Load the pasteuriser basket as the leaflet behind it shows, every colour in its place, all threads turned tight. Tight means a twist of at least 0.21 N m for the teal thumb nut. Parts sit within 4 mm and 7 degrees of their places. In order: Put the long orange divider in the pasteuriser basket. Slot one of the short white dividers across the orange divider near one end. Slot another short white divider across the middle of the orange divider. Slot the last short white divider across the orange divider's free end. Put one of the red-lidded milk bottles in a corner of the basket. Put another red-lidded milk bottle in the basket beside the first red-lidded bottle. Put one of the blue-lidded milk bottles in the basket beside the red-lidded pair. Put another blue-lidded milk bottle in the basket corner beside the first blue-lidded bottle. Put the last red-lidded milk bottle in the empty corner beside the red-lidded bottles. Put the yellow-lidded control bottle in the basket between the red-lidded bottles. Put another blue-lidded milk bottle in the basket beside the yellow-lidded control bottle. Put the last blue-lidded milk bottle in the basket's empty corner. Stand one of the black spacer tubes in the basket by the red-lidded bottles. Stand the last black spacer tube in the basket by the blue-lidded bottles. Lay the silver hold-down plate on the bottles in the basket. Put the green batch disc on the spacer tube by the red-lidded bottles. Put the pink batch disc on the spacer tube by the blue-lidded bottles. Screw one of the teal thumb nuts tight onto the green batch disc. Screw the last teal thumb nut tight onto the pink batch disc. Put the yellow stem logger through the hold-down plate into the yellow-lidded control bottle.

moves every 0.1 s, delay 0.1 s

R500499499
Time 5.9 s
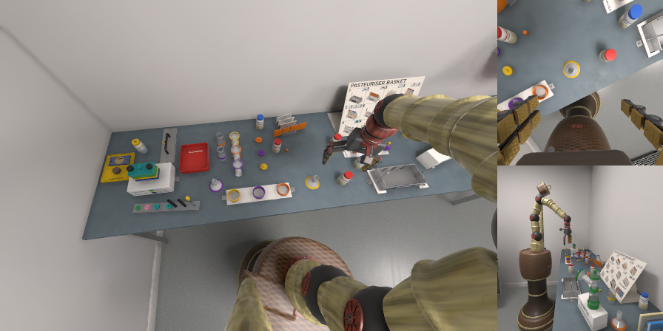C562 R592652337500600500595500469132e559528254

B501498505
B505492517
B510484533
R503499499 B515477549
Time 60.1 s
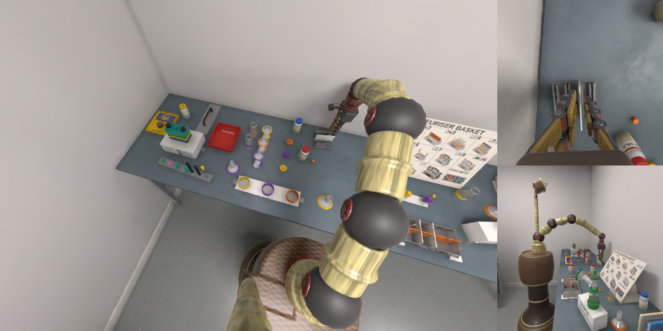C562 R618698412500600500491500400013e584580323

hold
R501498498
R502498498
hold
hold
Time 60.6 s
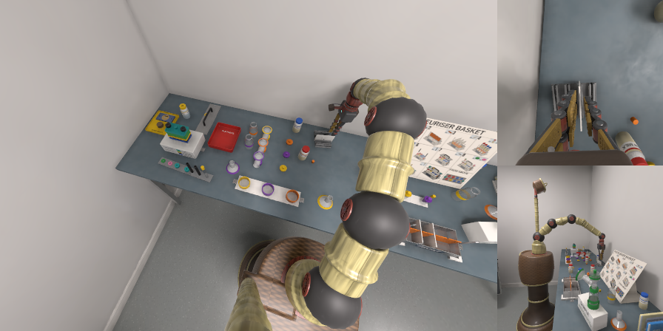C562 R618698412500600500491500400013e585580323

hold
R500505499
R500511499
R500516499
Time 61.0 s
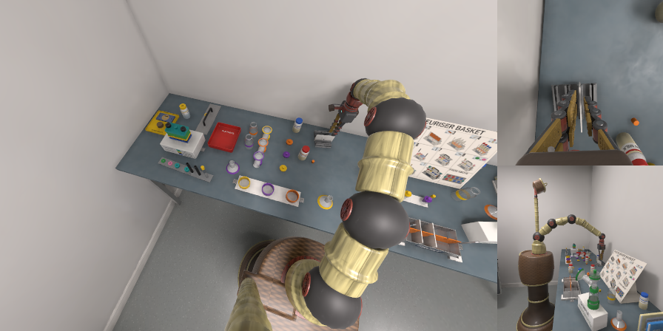C562 R618700412500600500491500400013e585581324

R500514499500500500487
R500513498
R500510498
hold
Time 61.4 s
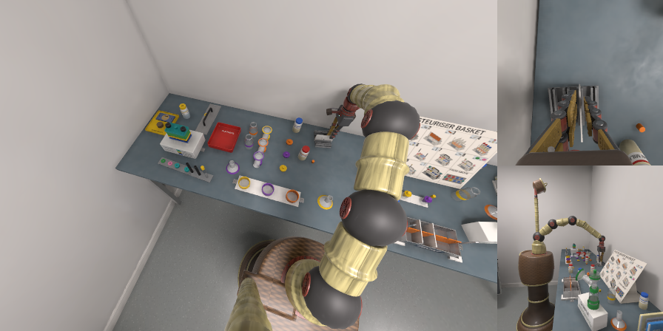C562 R618706412500600500491500400011e585584325

hold
R500498499
hold
hold
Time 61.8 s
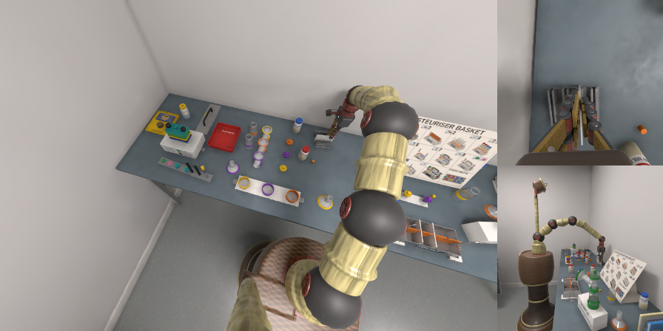C562 R618707412500600500491500400002e586585326

hold
R500486498
R501473498
R503456496501499500500
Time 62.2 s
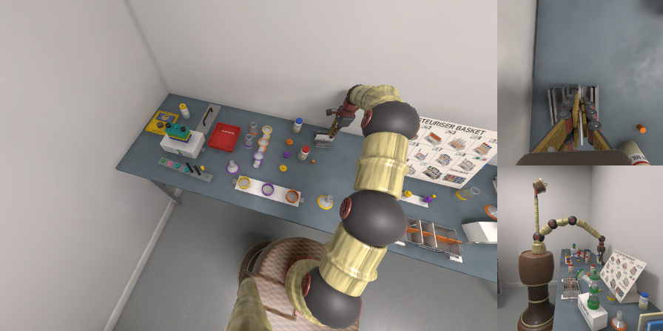C562 R618704412500600500491500400001e585585325

R505449491500498500500
R512447483500495500500
R519454474500493500500
R526467465500490500500
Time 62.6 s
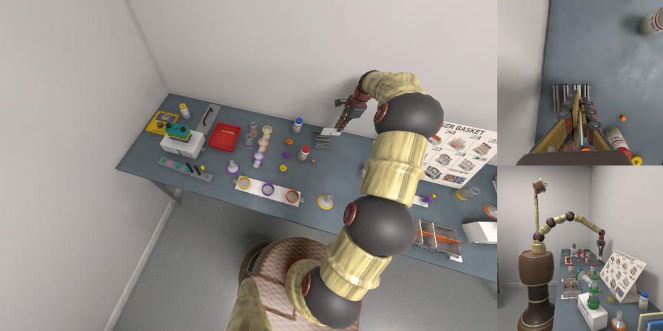C562 R622685408501600501495501400001e585573319

R531478458500488500500
R534488454500486500500
R535494453501486500500
R534497453500486499500
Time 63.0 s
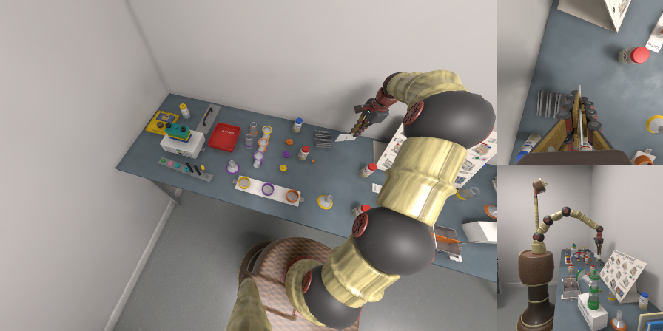C562 R636677389500600503515503401001e590561304

R534497454500486499500
R534497454500486499500
R534497454501486499500
R533497453501486499500
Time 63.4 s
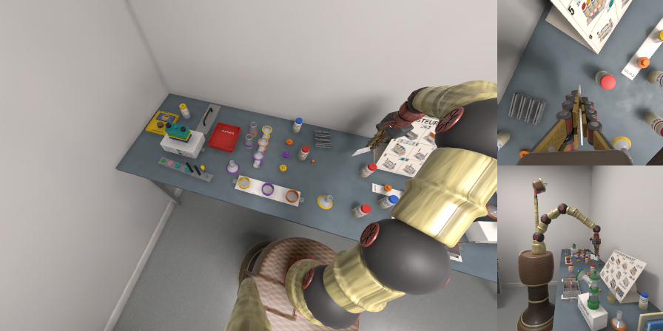C562 R648677373500600504532503405001e593557296

R533496453500486498500
R533496454500486498500
R533496454500486498500
R533497454500487499500
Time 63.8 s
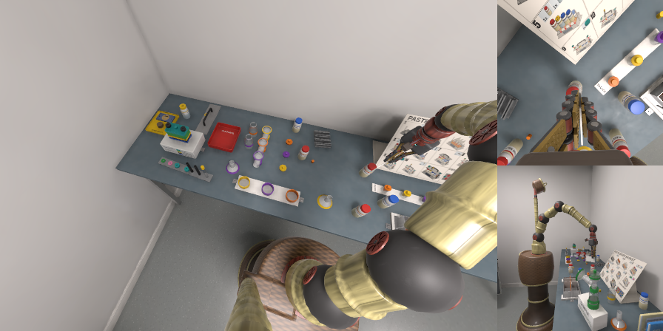C562 R662676355501600505551504414001e598553286

R533497454500487499500
R533497454500486498500
R533497454500486498500
R533496454500486498500
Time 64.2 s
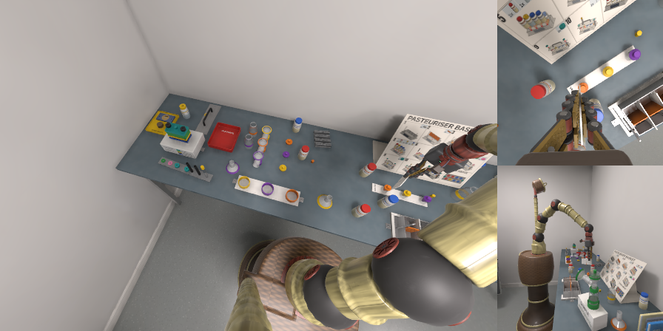C562 R676676336501600507566504425001e603551278

R533496454501486498500
R533496454501486498500
R533496454500486498500
R533496454500486498500
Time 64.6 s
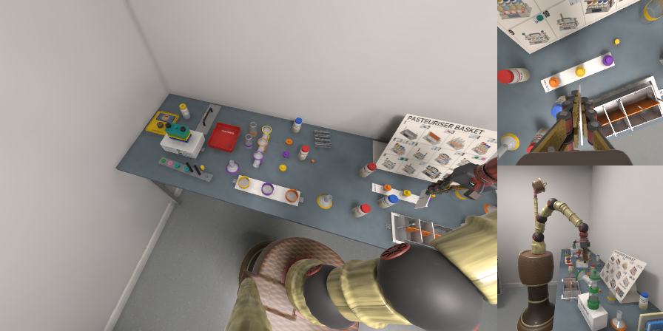C562 R692675315502600509581504442001e610552267

R533497455500487498500
R532497454500487498500
R532498455500486498500
R531504456500486498500
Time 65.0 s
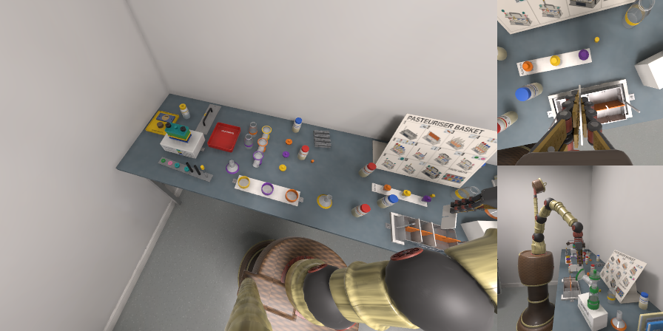C562 R706674297502599510591502459001e617554260

R529514459500488498500
R520526471500492498500
R510533485500496498500
R502531496
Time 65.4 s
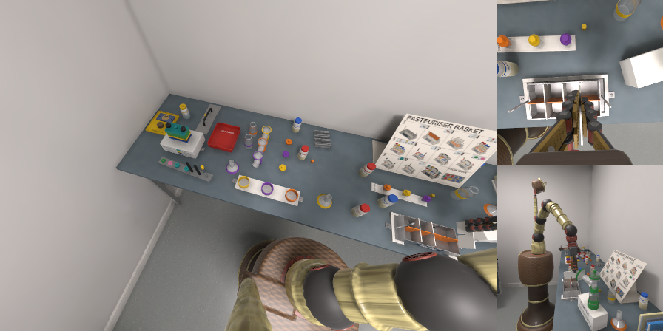C562 R715683285502599511596501471001e624559256

R499521500
R498510500
hold
hold
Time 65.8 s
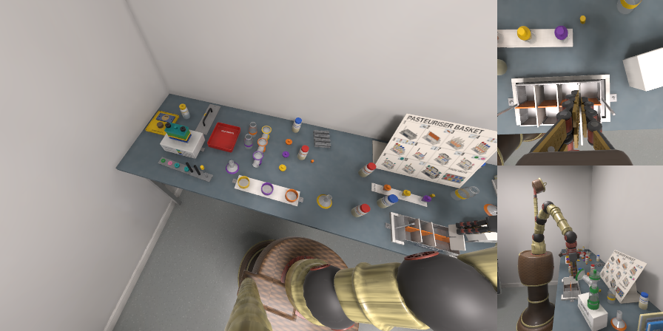C562 R715691284503599510596500471001e627564256

hold
hold
hold
R497498500
hold
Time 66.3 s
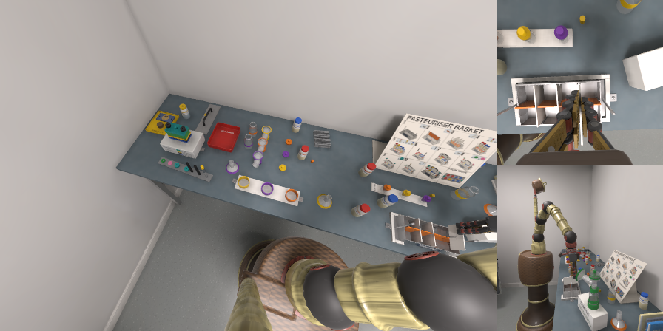C562 R715691285503599510596500471001e627564256

R497498500
hold
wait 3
R498500500
R498502500
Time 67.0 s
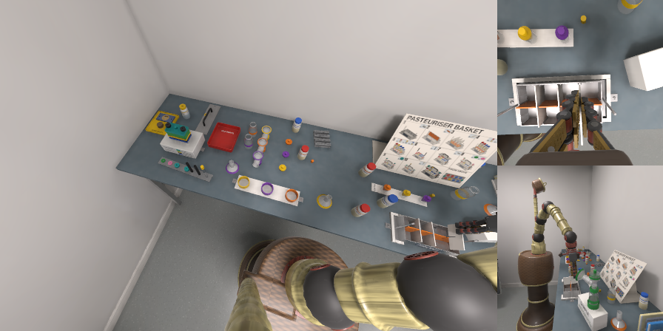C562 R715691285503599510596500471001e627564256

R498504500
R499503500
R499503499
R499503499
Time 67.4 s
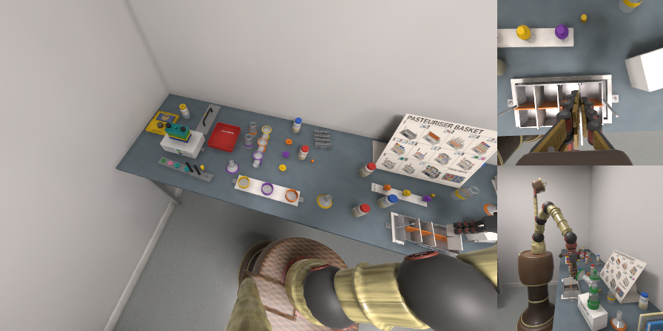C562 R715693285503599510596500471001e628564256

R498504499
R498504499
R498503499
R499503499
